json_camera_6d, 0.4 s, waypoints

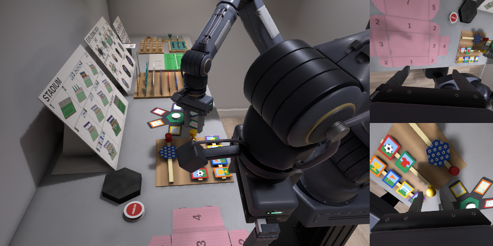R 29 12 857, -2 82 57, -83 -33 46, 41. L 88 120 382, -3 65 76, -6 -76 65, 110. Base. Camera 567, 1 -82 -57
{"right": {"position": [0.029, 0.012, 0.857], "rotation": [-0.562, 0.460, -0.687, -0.827, -0.329, 0.456], "gripper": 0.041}, "left": {"position": [0.088, 0.120, 0.382], "rotation": [-0.998, 0.026, -0.056, -0.056, -0.762, 0.645], "gripper": 0.110}, "base": [0.000, 0.000, 0.000]}

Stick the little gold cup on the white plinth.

{"right": {"position": [0.028, 0.034, 0.871], "rotation": [-0.569, 0.460, -0.682, -0.822, -0.332, 0.463], "gripper": 0.034}, "left": {"position": [0.087, 0.120, 0.382], "rotation": [-0.998, 0.026, -0.056, -0.056, -0.762, 0.645], "gripper": 0.110}, "base": [0.000, 0.000, 0.000]}
